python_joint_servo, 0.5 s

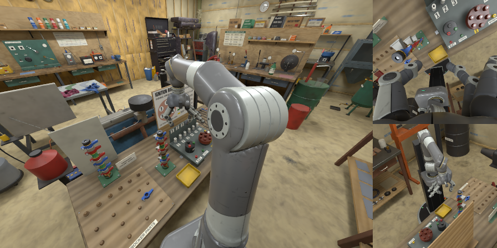R joints 41 9 37 89 -37 101 67, 538 -71 369, 0 0 -100, -22 -98 0, 59, tips 0 -43 176, 30 123 159, 0 39 178, -30 123 159. Torso joints 695. Camera 19 121 769, 73 -33 -60, -41 -91 0
arm.servo_j([0.709, 0.157, 0.640, 1.550, -0.642, 1.769, 1.178])
arm.gripper.move(0.059)
arm.move_thumb(0.000, -0.043, 0.176)
arm.move_index(0.030, 0.123, 0.159)
arm.move_middle(0.000, 0.039, 0.178)
arm.move_ring(-0.030, 0.123, 0.159)
torso.move(0.695)

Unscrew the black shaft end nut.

arm.servo_j([0.558, 0.188, 0.669, 1.511, -0.668, 1.789, 2.129])
arm.move_index(0.030, 0.126, 0.156)
arm.move_middle(0.000, 0.040, 0.178)
arm.move_ring(-0.030, 0.126, 0.156)
